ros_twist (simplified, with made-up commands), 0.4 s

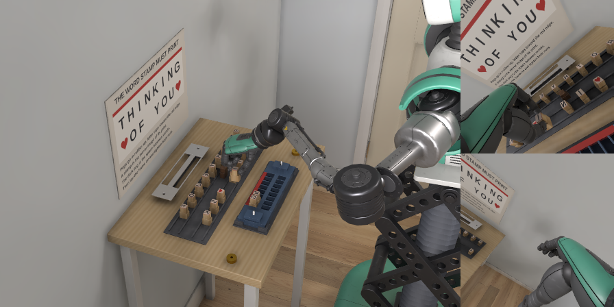R 442 -179 1278, 0 0 -100, 100 0 0, 96, tips 15 -12 123, 21 106 124, 4 106 125, -13 107 122, -28 104 102. L 514 249 931, 12 6 -99, -99 0 -12, 5, tips 15 -32 124, 16 -61 126, 7 -44 74, -10 -40 66, -21 -39 59. Base. Camera 45 1426 1939, 30 -74 -60, -92 -38 0

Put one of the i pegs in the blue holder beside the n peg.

right_twist: {linear: {x: 0.000, y: 0.000, z: 0.000}, angular: {x: 0.00, y: 0.00, z: 0.00}}
right_gripper: {position: 0.096}
right_thumb: {thumb_x: 0.000, thumb_y: 0.000, thumb_z: 0.000}
right_index: {index_x: 0.000, index_y: 0.000, index_z: 0.000}
right_middle: {middle_x: 0.000, middle_y: 0.000, middle_z: 0.000}
right_ring: {ring_x: 0.000, ring_y: 0.000, ring_z: 0.000}
right_little: {little_x: 0.000, little_y: 0.000, little_z: 0.000}
left_twist: {linear: {x: -0.138, y: -0.001, z: -0.036}, angular: {x: 0.23, y: 0.26, z: 0.00}}
left_gripper: {position: 0.000}
left_thumb: {thumb_x: -0.002, thumb_y: -0.006, thumb_z: -0.002}
left_index: {index_x: 0.000, index_y: 0.007, index_z: -0.001}
left_middle: {middle_x: 0.000, middle_y: 0.000, middle_z: -0.011}
left_ring: {ring_x: 0.000, ring_y: 0.000, ring_z: -0.011}
left_little: {little_x: 0.001, little_y: -0.003, little_z: -0.010}
cmd_vel: {linear: {x: 0.000, y: 0.000}, angular: {z: 0.000}}
